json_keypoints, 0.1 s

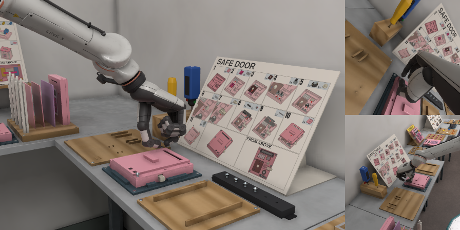R 438 -510 27, -15 -9 -98, 54 -84 0, 1, tips 24 51 155, 25 83 157, 9 62 105, -14 58 94, -30 56 84. Base. Camera -509 -517 362, 97 -2 -25, -2 -100 1
{"arm": {"points": [455.4, -499.3, 145.7, 432.0, -501.6, 27.5, 443.1, -518.9, 27.5], "thumb": [23.9, 50.6, 154.6], "index": [25.4, 83.3, 157.1], "middle": [8.6, 61.6, 104.9], "ring": [-13.8, 57.6, 93.5], "little": [-30.1, 55.8, 84.5]}, "base": [0.0, 0.0, 0.000]}

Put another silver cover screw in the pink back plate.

{"arm": {"points": [454.8, -501.0, 151.8, 431.6, -503.5, 33.6, 442.4, -520.3, 33.5], "thumb": [24.0, 51.0, 154.6], "index": [25.3, 83.0, 156.9], "middle": [8.8, 61.9, 104.9], "little": [-30.1, 55.9, 84.2]}, "base": [0.1, 0.2, 0.000]}
